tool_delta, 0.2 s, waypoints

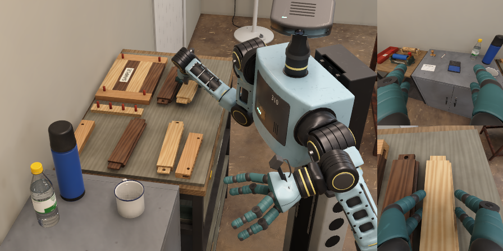R 3 1171 1856, 15 79 59, 97 0 -24, 48, tips 19 -32 131, 19 32 131, -19 34 131, -19 -35 131. L 92 815 796, -92 38 -8, -7 4 100, 112, tips 19 66 131, 19 -66 131, -19 -66 131, -19 66 131. Base. Camera 1222, -1 60 80, 100 1 0

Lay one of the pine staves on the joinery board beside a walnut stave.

R492500506500498500501t500500500i500501500m500463487r500535489 L500500500
